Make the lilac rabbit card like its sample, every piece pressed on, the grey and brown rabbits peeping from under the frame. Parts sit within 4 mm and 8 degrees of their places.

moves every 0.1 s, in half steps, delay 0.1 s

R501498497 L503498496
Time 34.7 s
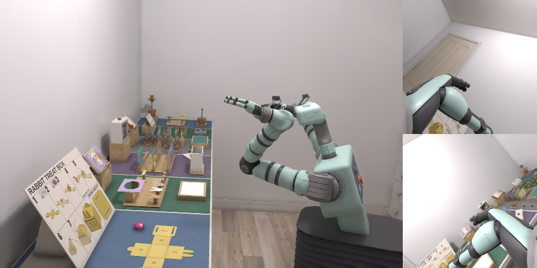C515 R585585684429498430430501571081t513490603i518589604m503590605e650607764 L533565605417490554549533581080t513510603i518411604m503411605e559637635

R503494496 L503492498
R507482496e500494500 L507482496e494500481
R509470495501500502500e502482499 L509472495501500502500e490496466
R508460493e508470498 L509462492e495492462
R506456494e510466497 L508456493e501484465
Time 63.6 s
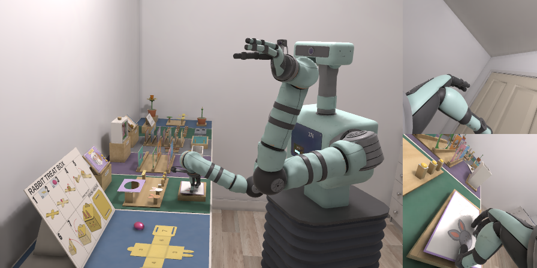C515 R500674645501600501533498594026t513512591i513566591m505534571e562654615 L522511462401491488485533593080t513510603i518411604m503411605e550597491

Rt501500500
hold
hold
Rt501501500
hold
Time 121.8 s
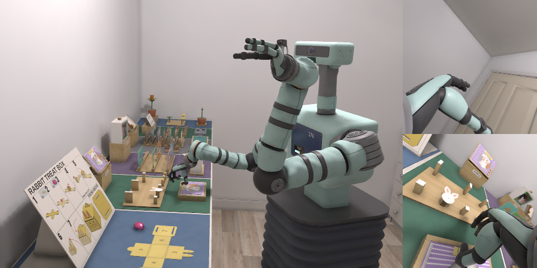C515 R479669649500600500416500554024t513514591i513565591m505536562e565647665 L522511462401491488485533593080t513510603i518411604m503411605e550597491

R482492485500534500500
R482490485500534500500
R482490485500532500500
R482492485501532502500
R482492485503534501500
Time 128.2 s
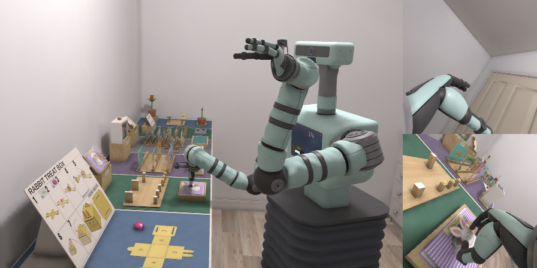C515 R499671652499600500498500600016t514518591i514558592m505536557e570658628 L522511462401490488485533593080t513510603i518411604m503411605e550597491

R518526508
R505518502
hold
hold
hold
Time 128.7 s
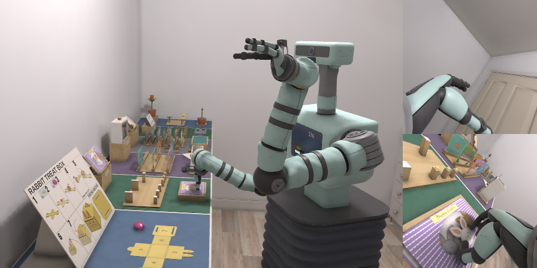C515 R502676654500600500498500600016t514518591i514558592m505536557e573659629 L522511462401491488485533593080t513510603i518411604m503411605e550597491

R502500499
R502502499
R502502499
R502504499
hold
hold
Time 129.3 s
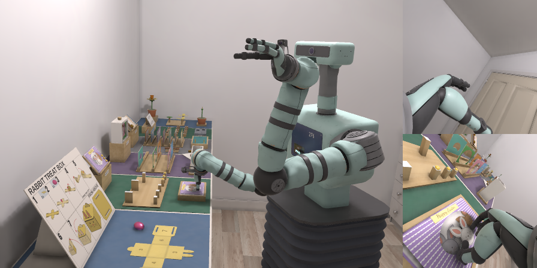C515 R503676654500600500498500600016t514519590i514559591m505536557e573659629 L523511462401491488485533593080t513510603i518411604m503411605e550597491

R503504501
R503506501
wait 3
R501502502i500499500
R501500502i500499500
Rt500499500i500501500
R503500501t500498500i500502500
Rt500497500i500503500
Rt500496500i500504500
Rt499496500i499505500
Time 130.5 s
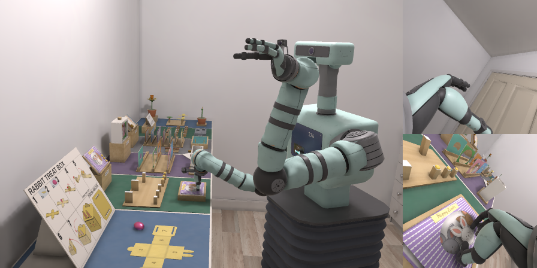C515 R503676654500600500498500600020t514516590i514561591m505536557e573659629 L522511462401491488485533593080t513510603i518411604m503411605e550597491

hold
Rt500499500i499503500
hold
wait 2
R500498500
Ri500501501
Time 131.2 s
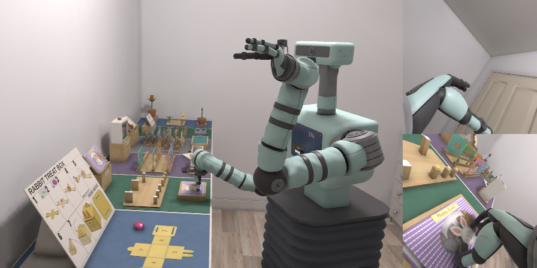C515 R503676654500600500498500600024t514514590i513565591m505536557e573659629 L522511462401491488485533593080t513510603i518411604m503411605e550597491

R501500502
Ri500500501
hold
hold
R502488499
R502474499i500500501
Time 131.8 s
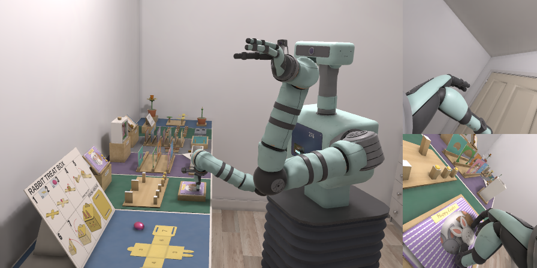C515 R502676654500600500498500600024t514514590i513565591m505536557e573659629 L522511462401491488485533593080t513510603i518411604m503411605e550597491

R501462502m500500502e484496493
R503458501m500500503
R503472501m500500504
hold
Rm500500502
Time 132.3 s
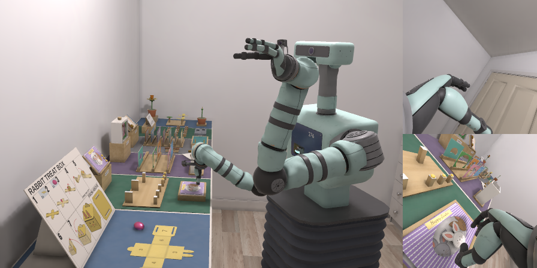C515 R502668654500600500498500600024t514514590i513565592m505536561e570658626 L522511462401491488485533593080t513510603i518411604m503411605e550597491

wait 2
Rt500499503i499503504
Rt501492510i499510510
Rt502484513i499519512
Rt499479510i501520507
Rt499484504i501512502
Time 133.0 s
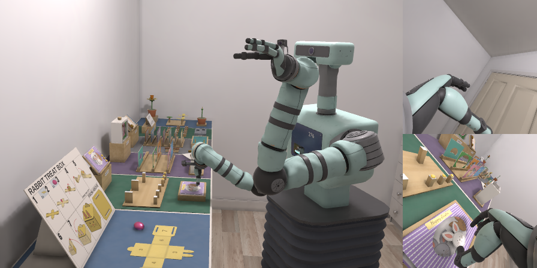C515 R502668654500600500498500600043t515503602i512581604m505536562e570658626 L522511462401491488485533593080t513510603i518411604m503411605e550597491

Ri501505499
Rt499496499i500501500
hold
hold
R489494504500500512500t500509501i500494501
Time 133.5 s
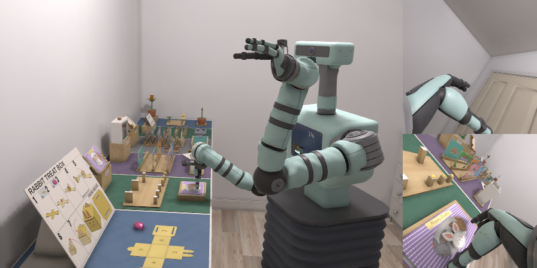C515 R502668654500600500498500600060t513490603i513588604m505536562e570658626 L522511462401491488485533593080t513510603i518411604m503411605e550597491

R476492511501500522500t500515501i500488501
R469492515500502528500t500515501i500489501
R466492517499502531500t500512500i500489500
R464492518500502532500t500512500i500488500
R464492518500502532500t500513500i500488500e506494556
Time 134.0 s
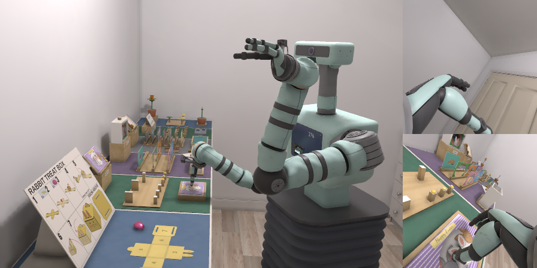C515 R494667657478597500499500600036t513507605i513574605m505536562e571658637 L522511462401491488485533593080t513510603i518411604m503411605e550597491

R464494518500502532500t500512500i500488500
R464494518501502534500t500509500i500489500
R464492518501502534500t500501500i500495500
R463492516500502532500t500503500i500496500
R465492515500502532500t500502499i500496499
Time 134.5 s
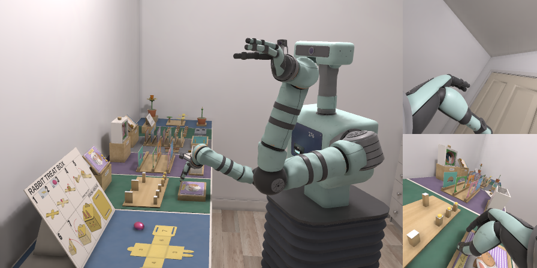C515 R482666662449586502502499600016t513519605i513559605m505536562e573656650 L522511462401491488485533593080t513510603i518411604m503411605e550597491

R465492515500500532500t500509498i501490498m500500499e502488540
R464494518500500532500t500502500i500498500m500500501e501486538
R464494518500502532500t500506499i500495499m500500499e498488529
R465496515499502531500t499497501i499504501m500500501
R468502513500502528500e494496506
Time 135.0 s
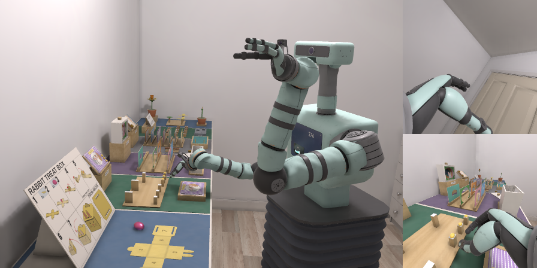C515 R470664667426567503503500600006t513525604i513552604m505536562e573653658 L522511462401491488485533593080t513510603i518411604m503411605e550597491

R475508509501502518500e493502492
R483514503500500509500t500498500i500502500e493504488
R489516501500500504500e494504485
R494514501e494504485
R494514501e494504485
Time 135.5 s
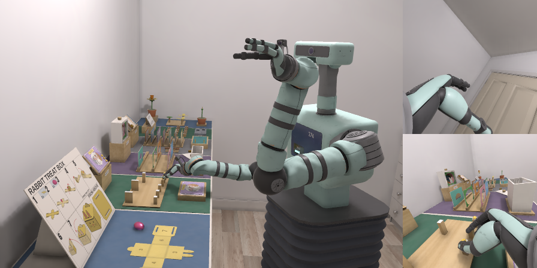C515 R464668669418558503504500600012t512522604i513556605m505536563e571653655 L522511462401491488485533593080t513510603i518411604m503411605e550597491

R495514498e494504485
R496506497e495502491
R500500500e498500497
hold
hold
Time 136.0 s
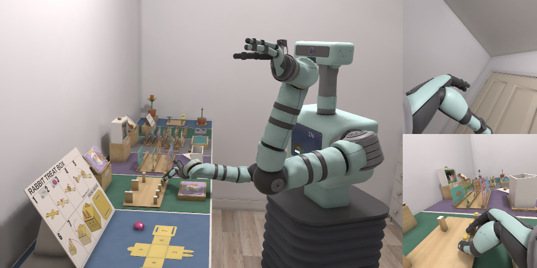C515 R462671669418558503504500600012t512522604i513556605m505536563e571654653 L522511462401491488485533593080t513510603i518411604m503411605e550597491

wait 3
R503494498
hold
R502496499
hold
hold
Rt500505500i500496500
hold
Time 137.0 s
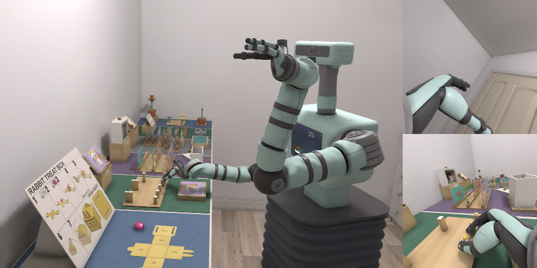C515 R463671669418558503504500600012t512522604i513556605m505536563e571654653 L522511462401491488485533593080t513510603i518411604m503411605e550597491

Rt500505500i500496500
Rt500504500i500496500
Rt500504500i500496500
Rt500499500i500496500
Ri501495500
